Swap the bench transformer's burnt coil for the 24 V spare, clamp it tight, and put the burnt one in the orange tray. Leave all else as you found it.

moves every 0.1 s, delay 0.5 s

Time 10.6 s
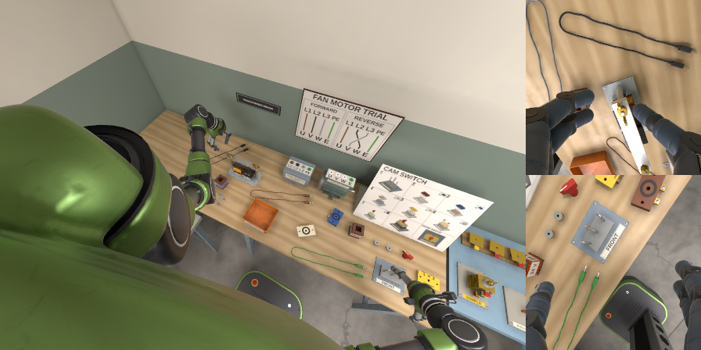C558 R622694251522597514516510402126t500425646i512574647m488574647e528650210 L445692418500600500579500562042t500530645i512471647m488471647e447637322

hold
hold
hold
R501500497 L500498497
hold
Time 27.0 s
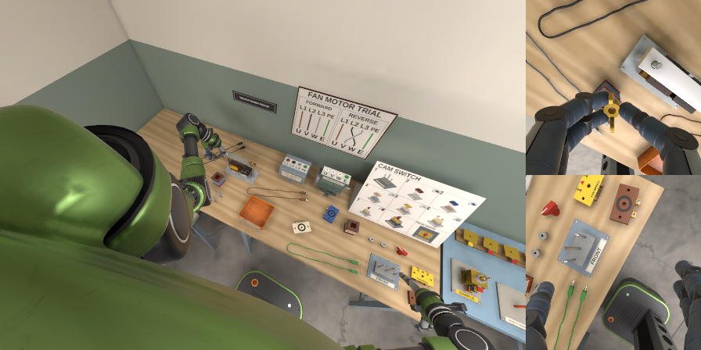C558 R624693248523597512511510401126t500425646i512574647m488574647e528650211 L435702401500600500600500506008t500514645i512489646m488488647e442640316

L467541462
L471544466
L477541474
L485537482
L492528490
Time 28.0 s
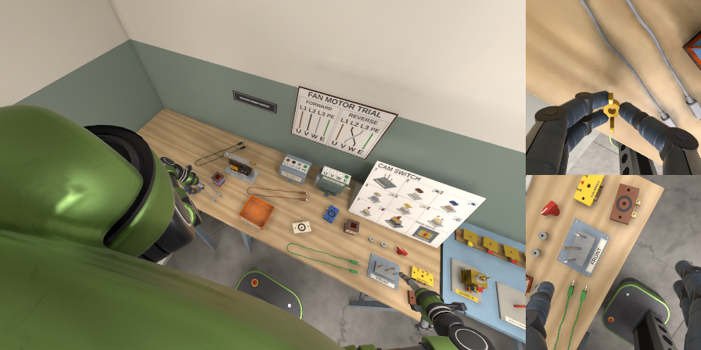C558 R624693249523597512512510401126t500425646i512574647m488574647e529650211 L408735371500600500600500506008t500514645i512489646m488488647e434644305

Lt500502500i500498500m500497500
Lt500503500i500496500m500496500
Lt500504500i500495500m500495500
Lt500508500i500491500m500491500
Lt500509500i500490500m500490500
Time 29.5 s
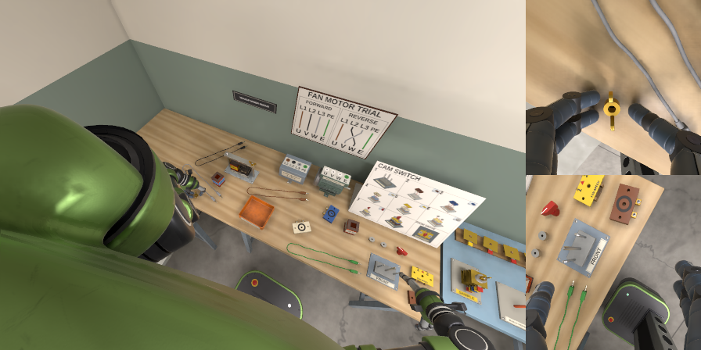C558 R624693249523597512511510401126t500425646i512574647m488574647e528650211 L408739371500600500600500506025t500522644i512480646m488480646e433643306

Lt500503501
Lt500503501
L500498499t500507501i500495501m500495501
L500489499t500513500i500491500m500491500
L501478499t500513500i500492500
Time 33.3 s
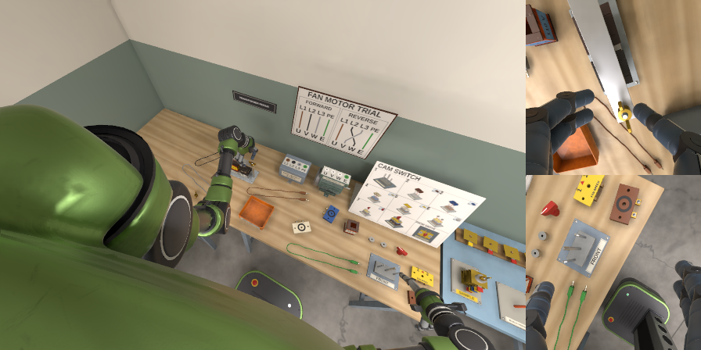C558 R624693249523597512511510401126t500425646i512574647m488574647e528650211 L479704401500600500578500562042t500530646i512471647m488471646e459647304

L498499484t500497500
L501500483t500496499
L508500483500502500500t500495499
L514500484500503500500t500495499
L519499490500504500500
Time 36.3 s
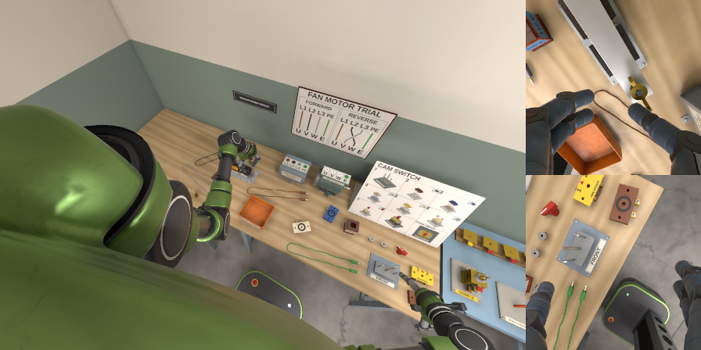C558 R624694249523597512511510401126t500425646i512574647m488574647e528650212 L482705395500600500591500541036t500524644i512471647m488471646e459648303

hold
L493499505501501500500
L487499509500502500500t500499500
L481499509500503500500
L479499503500504500500t500498500
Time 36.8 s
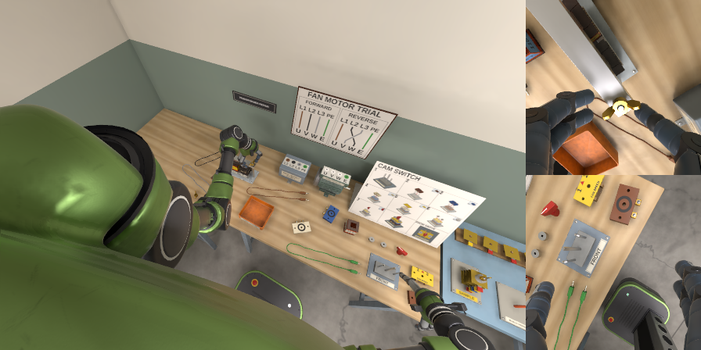C558 R624693249523597512511510401126t500425646i512574647m488574647e528650211 L483705400500600500592500538044t500532646i512471647m488471646e459646307

L479499495500504500500
L482499487500504500500t500496499
L488499482500503500500
L495500478500504500500t500494499
L504500477500504500500t500494499
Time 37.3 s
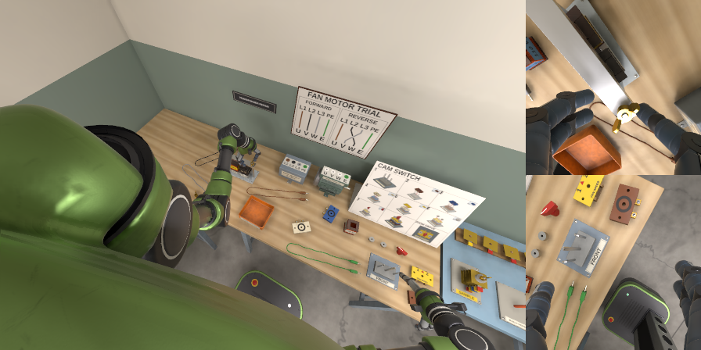C558 R624694249523597512511510401126t500425646i512574647m488574647e528650211 L479705402500600500593500536045t500533646i512471647m488471646e458645310

L512500480500505500500
L519500487500504500500t500497500
L522500495499504500500
L522500504499504500500t500502501
L518500512500505500500t500505501
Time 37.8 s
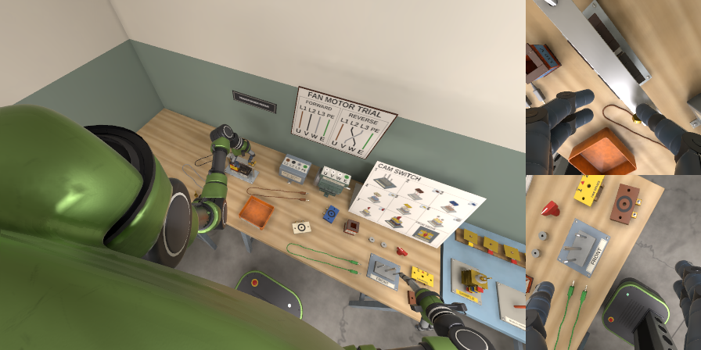C558 R624693248523597512511510401126t500425646i512574647m488574647e528650211 L473704397501600500595499531043t500531645i512471647m488471646e457647303

L512500518500505500500t500507501
L504499521500504500500t500508501
L495499521500504500500t500506501
L487499518t500505501
L481499511501504500500
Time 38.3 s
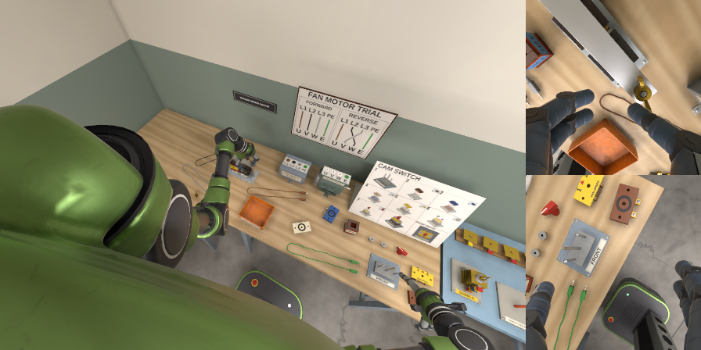C558 R624693249523597512511510401126t500425646i512574647m488574647e528650212 L481704395501600500597499525036t500524645i512471647m488471646e459647305

L478499504
L479499494500504500500t500498499
L482499488500504500500t500496499
L489499482500504501500t500494499
L496499478500504501500t500493499
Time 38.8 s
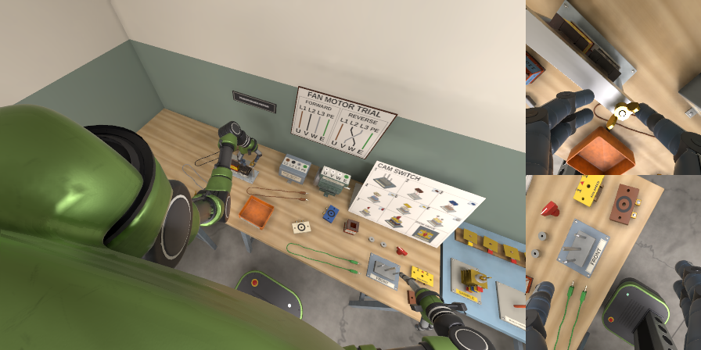C558 R624694249523597512511510401126t500425646i512574647m488574647e528650211 L480705403501600500598499519045t500534646i512471647m488471646e458642314

L505500476499504500500t500492499
L512500478499505500500
L519500486499505500500
L522500493499505500500
L522500504500504500500t500503501
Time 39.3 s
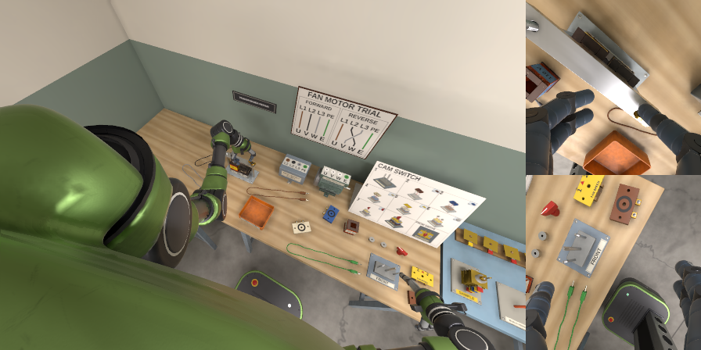C558 R624693248523597512511510401126t500425646i512574647m488574647e528650211 L473704401500600501599500514046t500534646i512471647m488471646e456644310

L519500511500504500500t500505501
L513500518500504500500t500506501
L506499521500504500500t500507501
L496499521500504500500t500506501
L489498518500504500500t500505501
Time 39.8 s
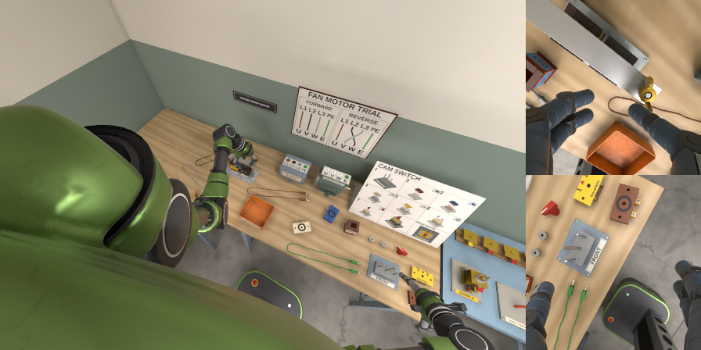C558 R624693249523597512511510401126t500425646i512574647m488574647e528650212 L479704396500600500600500508036t500524644i512471647m488471646e458645308

L482499512500504500500
L479499505501503500500
L480499495501503500500t500497500
L482499488501503500500t500495500
L489499482500504500500t500493499
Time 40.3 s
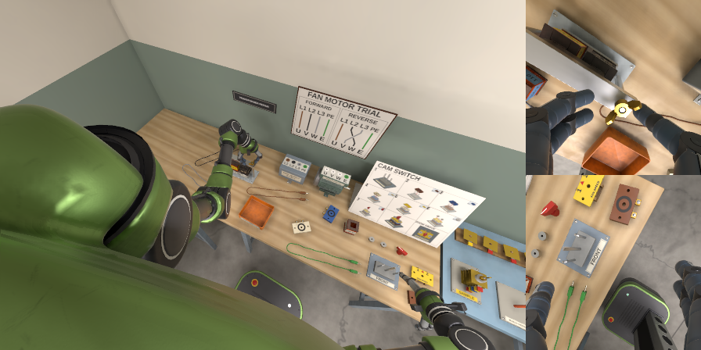C558 R624694249523597512512510401126t500425646i512574647m488574647e528650211 L481704403500600500600500502044t500532646i512471647m488471646e459640317

L495500477499504500500t500493499
L504500477499505500500t500495499
L512499481500504501500t500499500
L518499489500504501500
L521500496500504500500t500501500
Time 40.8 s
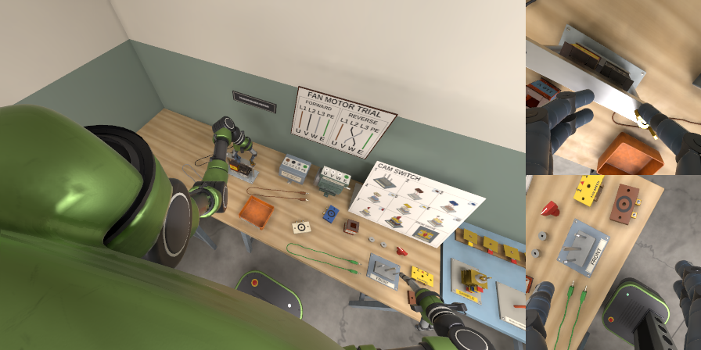C558 R624693248523597512511510401126t500425646i512574647m488574647e528650211 L474704403501600501600500497047t500535646i512471647m488471646e456641316

L520499506500504500500t500501500
L517499512500504500500
L511499517500504500500
L504499519500504500500
L495498519500504499500
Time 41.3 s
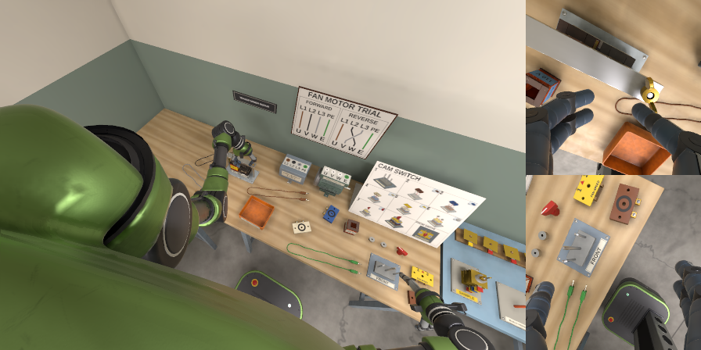C558 R624693249523597512511510401126t500425646i512574647m488574647e528650211 L477704396500600500600500491041t500529646i512471647m488471646e458644312

L491498516
L497499508500502500500
L508501498
L515503486
L515504479
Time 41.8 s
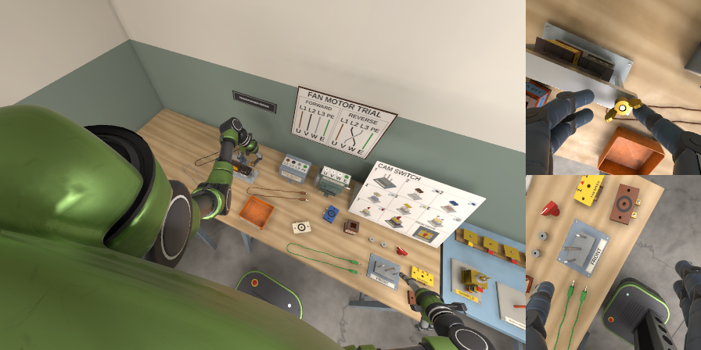C558 R624693249523597512512510401126t500425646i512574647m488574647e528650211 L482704401500600500599500485042t500530646i512471647m488471646e459640318

L510503481
hold
hold
L500500499t500496500i500504500m500504500
Lt500495500i500505500m500505500
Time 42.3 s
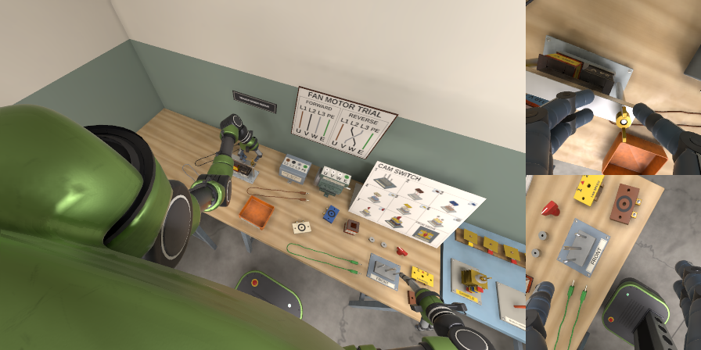C558 R624693248523597512511510401126t500425646i512574647m488574647e528650211 L484705403500600500598500482042t500530646i512471647m488471646e460639320

Lt500495500i500505500
Lt500495500i500505500m500505500
Lt500495500i500505500m500505500
Lt500495500i500505500m500505500
Lt500495500i500505500m500505500
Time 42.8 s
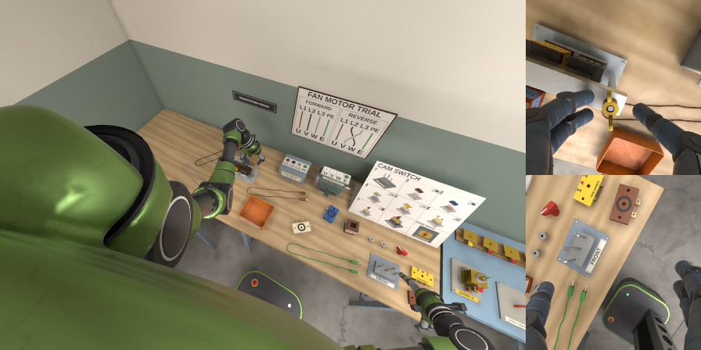C558 R624693249523597512511510401126t500425646i512574647m488574647e528650211 L485706400500600500598500482041t500529646i512472647m488472646e461640318

Lt500495500i500505500m500505500
Lt500495500i500505500m500505500
Lt500495500i500505500m500505500
Lt500495500i500505500m500505500
Lt500495500i500505500m500505500
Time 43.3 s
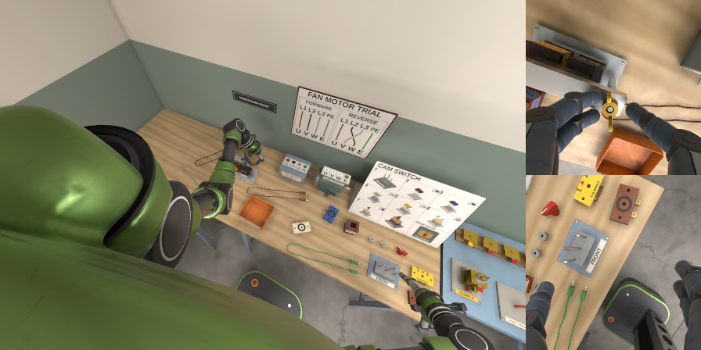C558 R624693249523597512511510401126t500425646i512574647m488574647e528650211 L486706400500600500598500482024t500521645i512480647m488480646e461640318

Lt500499500i500503500m500502500
Lt500497499i500503499m500502499
Lt500494497i500505498m500504498
Lt500491496i500507497m500506497
hold
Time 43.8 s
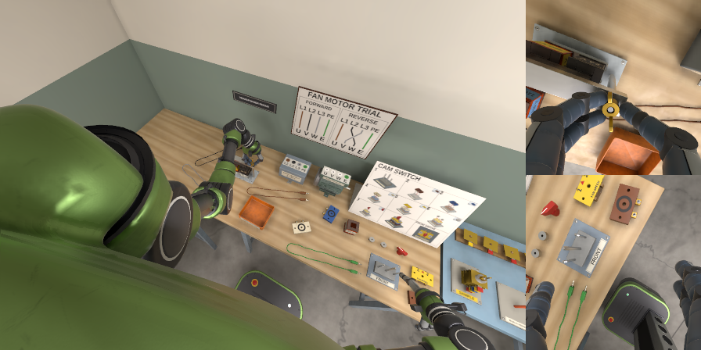C558 R624693248523597512511510401126t500425646i512574647m488574647e528650211 L486706400500600500598500482011t500514646i512486647m488486647e461640317

Lm500506498
Lt500494498i500506498m500504499
hold
hold
hold
L500489499
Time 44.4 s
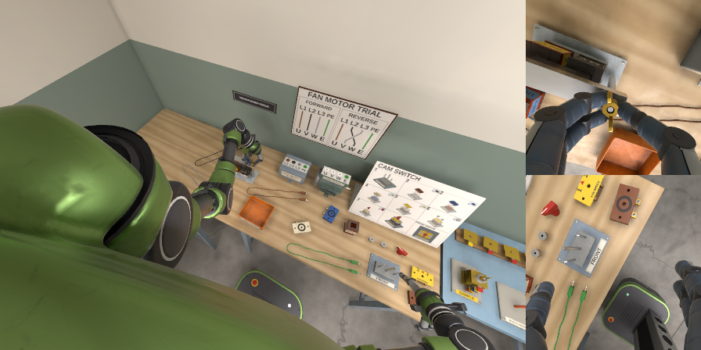C558 R624693248523597512511510401126t500425646i512574647m488574647e528650211 L486706400500600500598500482008t500513645i512487647m488487646e461640317

L501479498
L507475496500497500500
L515481492500495500500
L526495488500492500500
L535510484500491500500
